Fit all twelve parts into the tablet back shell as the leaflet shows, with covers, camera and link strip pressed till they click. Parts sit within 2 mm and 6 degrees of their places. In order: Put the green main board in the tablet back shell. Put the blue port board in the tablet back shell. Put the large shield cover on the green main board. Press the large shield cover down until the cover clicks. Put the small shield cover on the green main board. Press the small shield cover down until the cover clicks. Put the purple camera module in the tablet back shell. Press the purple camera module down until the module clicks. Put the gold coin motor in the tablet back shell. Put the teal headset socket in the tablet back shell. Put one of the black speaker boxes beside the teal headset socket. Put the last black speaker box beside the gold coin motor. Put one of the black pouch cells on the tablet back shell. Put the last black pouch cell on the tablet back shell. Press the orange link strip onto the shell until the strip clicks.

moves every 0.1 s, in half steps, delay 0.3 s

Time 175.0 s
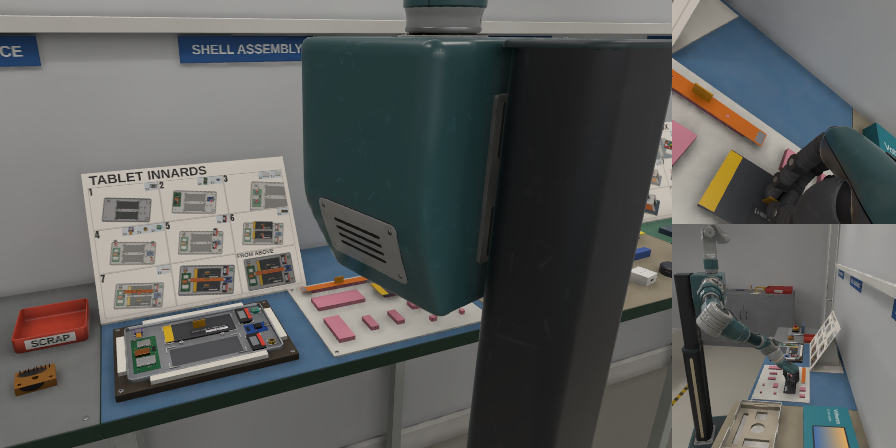C520 R536621504500600500464500593000t515539624i524551625m506552625r490540563l479539557e612527463

Ri498495498r500500497l500500498
R499494498
R499486498
R495474496r500501498l500501498
R489460488
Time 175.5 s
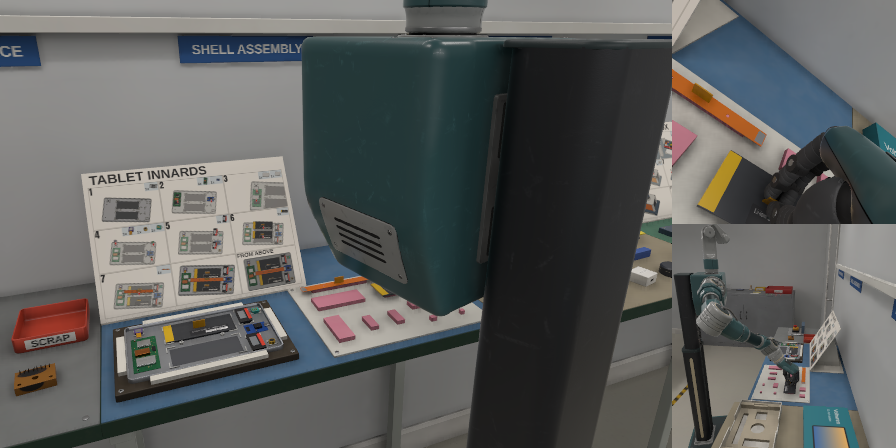C520 R536621504500600500464500593000t515539624i524551625m506552625r490540560l479540554e612527463

R471460477
R445474460r499501499l500501499
R422488447502498499500e459526532
R413496439503500501500e445532540
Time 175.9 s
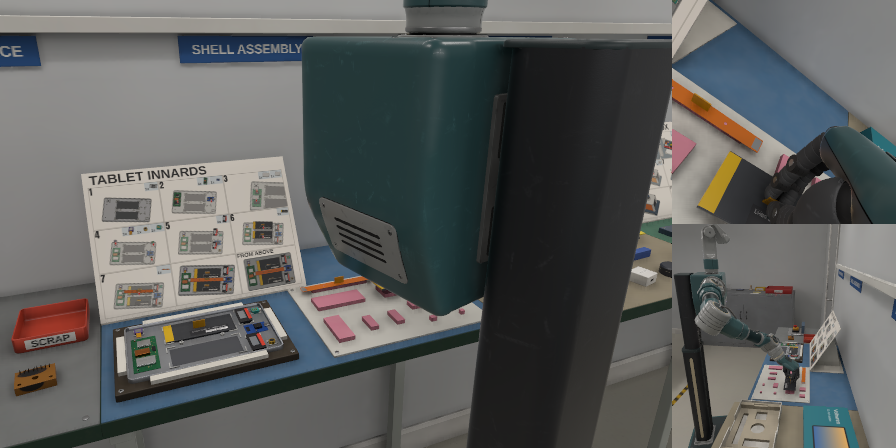C520 R535616503500600500464499593000t515539624i524551625m506552625r491541557l479540552e613525462

R409498436503500501500r500502500
R411500435503500501500
R409500436
R409498436503500501500
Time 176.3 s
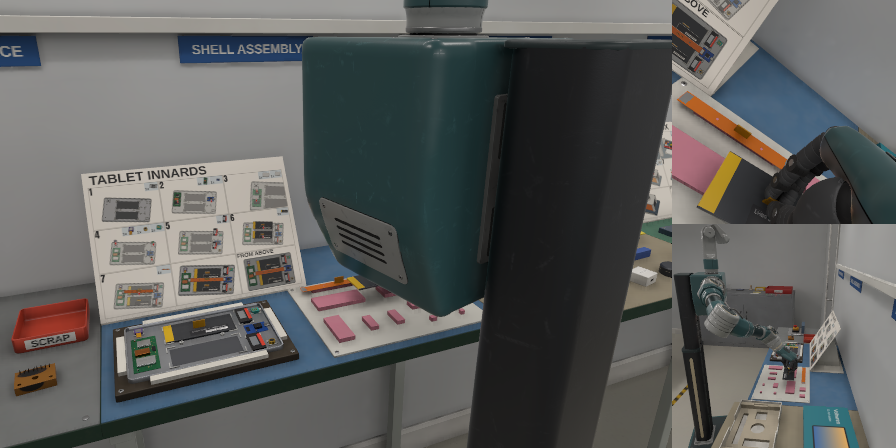C520 R520613493499600502464498593000t515539624i524551625m506552625r490541556l478541551e605530468

R409498436e401550523
R408500434503500501500e396546519
R409500436503500501500e391544510
R411500435503500501500e393544501
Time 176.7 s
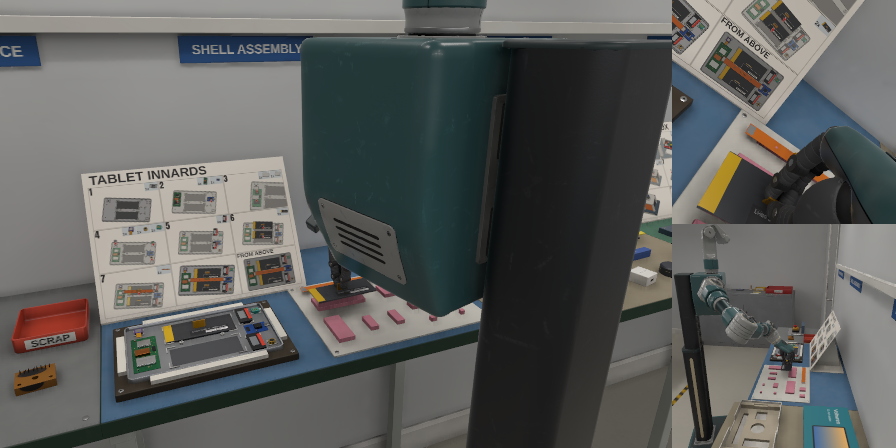C520 R500613480499600503464496593000t515539624i524551625m506552625r490543556l478541551e587541475

R411500435503500501500e390542493
R409500436503500501500e390540484
R409498436503500501500e391534476
R409498436503500501500e393528468
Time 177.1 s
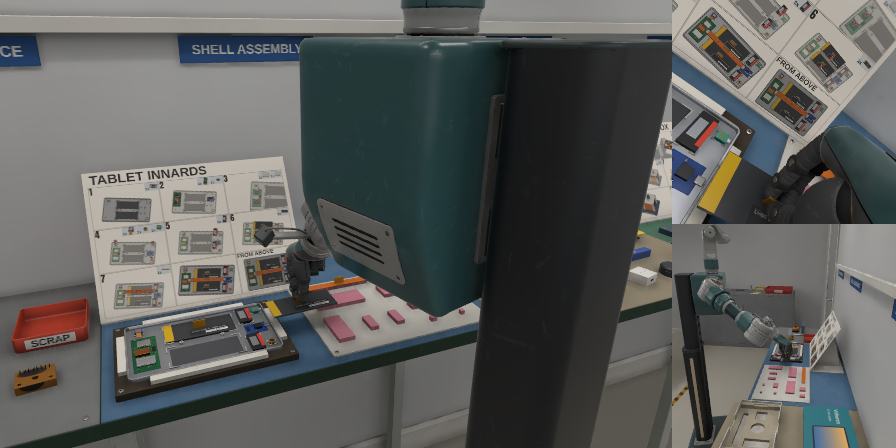C520 R481613466498600505464495593000t515539624i524551625m506552625r490543556l478541551e564551478

R412500437503500501500e399524463
R418500440503500501500e409518459
R430506450e424514462
R446514461501500502500
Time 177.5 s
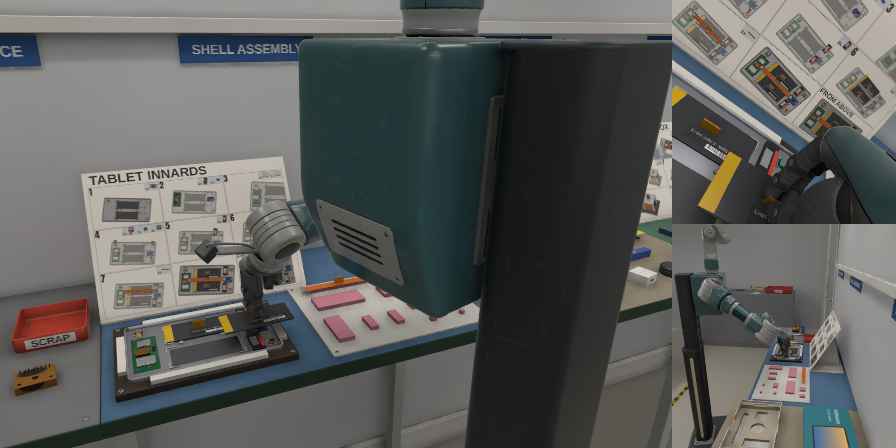C520 R461613453498600507465493593000t515539624i524551625m506552625r490543556l478541551e539559473

R467522475501500502500
R486522487
R497516495
R499506498
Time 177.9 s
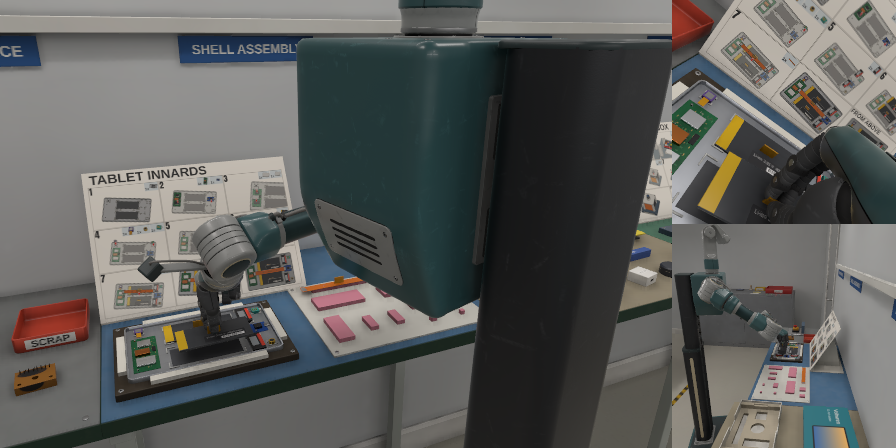C520 R446615442498600508465492593000t515539624i524551625m506552625r490543556l478541551e523563464

hold
hold
hold
hold
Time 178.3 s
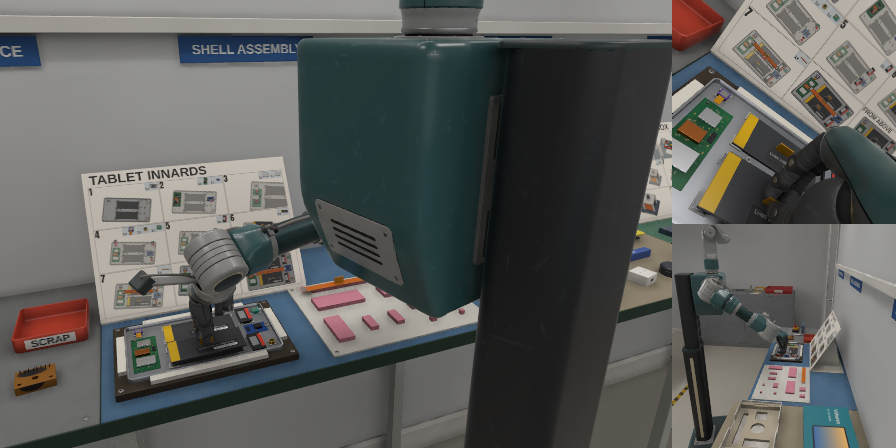C520 R444618441497600508465491593000t515539624i524551625m506552625r490543556l478541551e521565462

R499502498498500501500
R500506500494502501500
R500510500493502499500
R499510498
R499508498
R501506497
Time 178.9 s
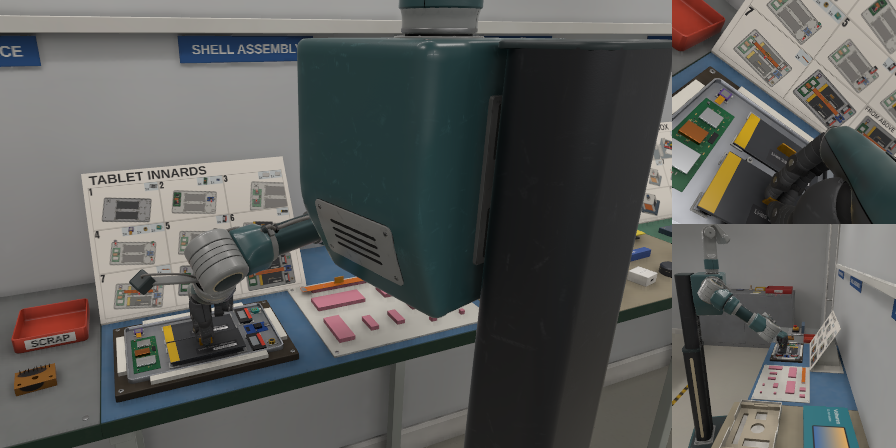C520 R444619441497600506465493594000t515539624i524551625m506552625r490543556l478541551e522565462

hold
hold
hold
hold
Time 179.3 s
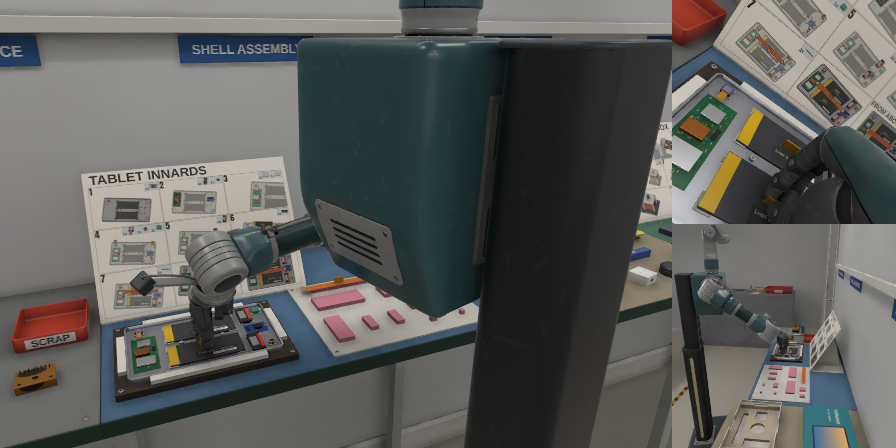C520 R444621441497600504465495594000t515539624i524551625m506552625r490543556l478541551e522566462

hold
Rt501505498i499497499m500498499
Rt499500500i500499500m500499500
Rt500499500i500501500m500501500
Rt500499500i500502500m500502500
Rt500498500i500503500m500503500
Rt500497500i500503500m500503500
R499500498t500495500i500508500m500506500r500498503l500500502
Rt500497500r500499503l500499503
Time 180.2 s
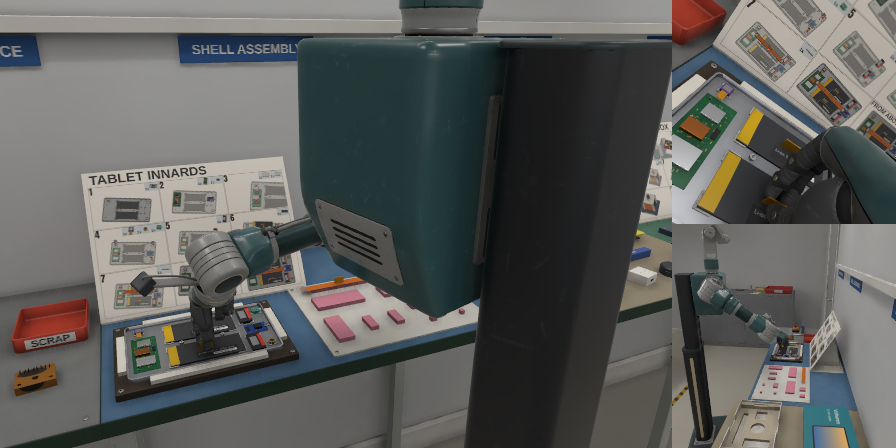C520 R444621441497600504466495594001t515537624i524552626m506554625r490543556l478541551e522566462

Rt500499500m500504500r500498506l501498506
Rr500499505l500499504
Rr500500504
Rr500500502l500500502
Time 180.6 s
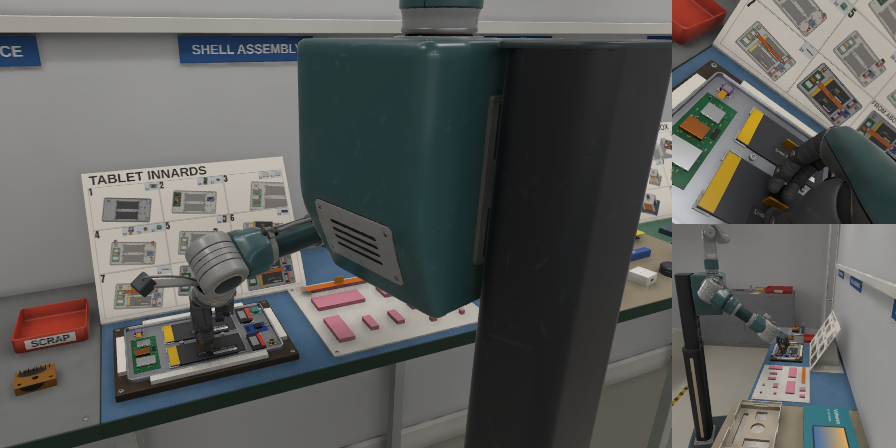C520 R444621441497600504466495594012t515532624i524560626m506559625r490542559l478541553e522566462

Rr500500502
hold
Rr500500502l500500501
R501494497r500499501
R501486497l501500501
R505476504
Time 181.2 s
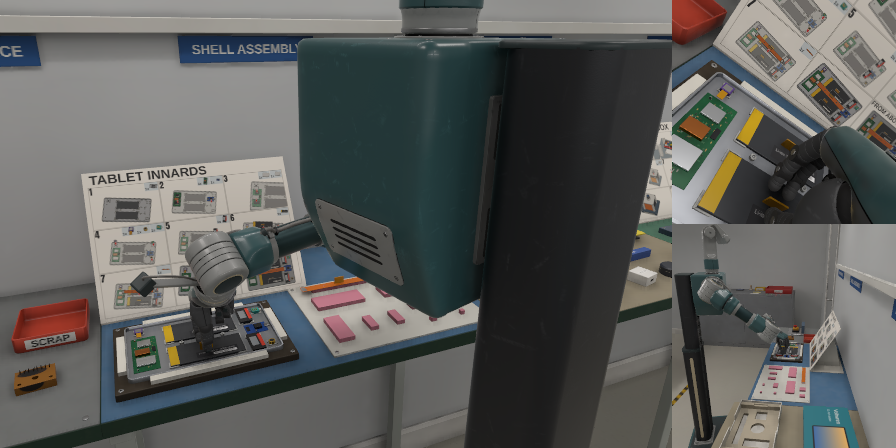C520 R444621441497600504466495594013t515533624i524561626m506561625r490541565l478540558e522566462

R515468515e514482522
R532472533e534478532
R547484552497500499500e558478538
R559496565e575478540
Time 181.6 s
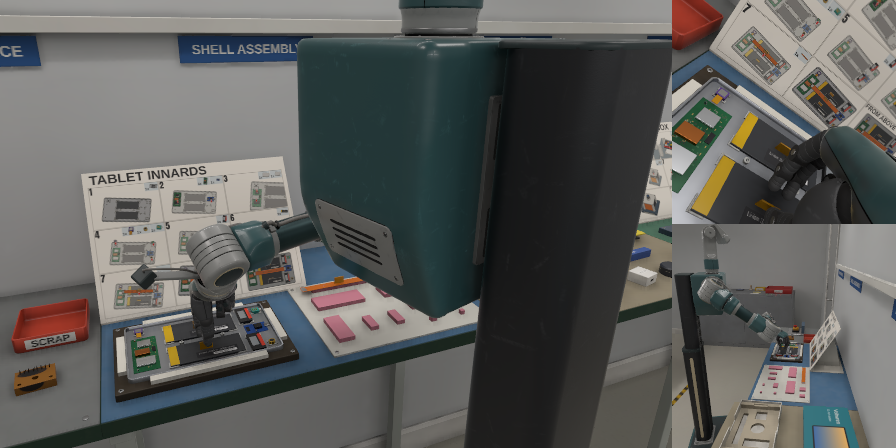C520 R445617442497600504466495594013t515533624i524561626m506561625r490540566l479540559e523565463

R566500573e586476539
R570500576499500498500e590474534
R570498576e592470529
R569498574e591468523
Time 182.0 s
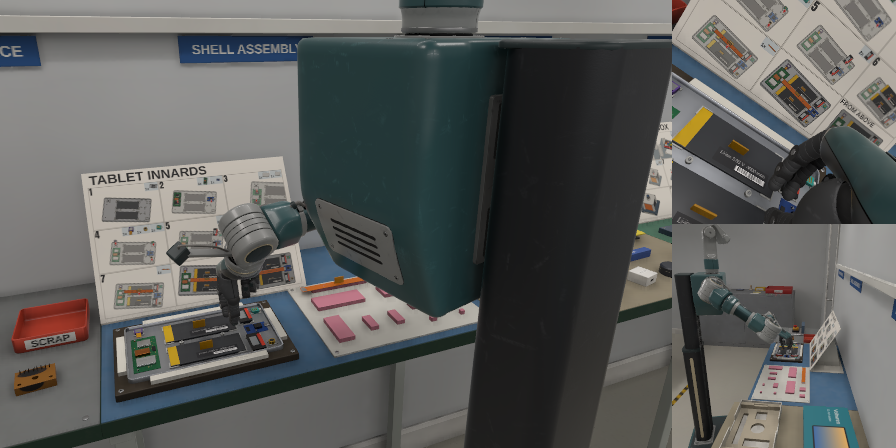C520 R455615454497600503466496594013t515533624i524561626m506561625r490540566l479540559e534560471

R570500576499500498500e589466516
R570500576e588464510
R570500576e585462505
R570498576497502499500
